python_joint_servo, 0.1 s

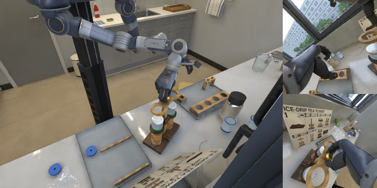R joints -43 70 52 34 -85 -99 98, 592 -45 304, 0 0 -100, 10 -99 0, 22, tips 13 27 124, 24 64 126, 6 64 125, -10 42 56, -22 42 51. L joints 70 19 -79 111 2 -53 19, 542 201 312, 43 -1 -91, -90 2 -43, 72, tips 15 -3 125, 24 -90 125, 6 -90 125, -10 -40 66, -22 -39 59. Torso joints 780. Base. Camera 872 -546 800, -51 58 -64, 76 65 -1
right.servo_j([-0.756, 1.220, 0.905, 0.597, -1.475, -1.720, 1.704])
right.gripper.move(0.022)
right.move_thumb(0.013, 0.027, 0.124)
right.move_index(0.024, 0.064, 0.126)
right.move_middle(0.006, 0.064, 0.125)
right.move_ring(-0.010, 0.042, 0.056)
right.move_little(-0.022, 0.042, 0.051)
left.servo_j([1.216, 0.332, -1.383, 1.937, 0.043, -0.931, 0.327])
left.gripper.move(0.072)
left.move_thumb(0.015, -0.003, 0.125)
left.move_index(0.024, -0.090, 0.125)
left.move_middle(0.006, -0.090, 0.125)
left.move_ring(-0.010, -0.040, 0.066)
left.move_little(-0.022, -0.039, 0.059)
torso.move(0.780)
base.move(0.000, 0.000, 0.000)

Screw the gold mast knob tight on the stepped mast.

right.servo_j([-0.758, 1.219, 0.904, 0.603, -1.474, -1.719, 1.696])
right.gripper.move(0.007)
right.move_thumb(0.018, 0.038, 0.122)
right.move_index(0.023, 0.058, 0.124)
right.move_middle(0.006, 0.059, 0.123)
right.move_ring(-0.010, 0.043, 0.056)
right.move_little(-0.022, 0.042, 0.050)
left.servo_j([1.215, 0.332, -1.382, 1.936, 0.042, -0.930, 0.327])
left.gripper.move(0.073)
left.move_thumb(0.015, -0.002, 0.125)
left.move_index(0.024, -0.091, 0.125)
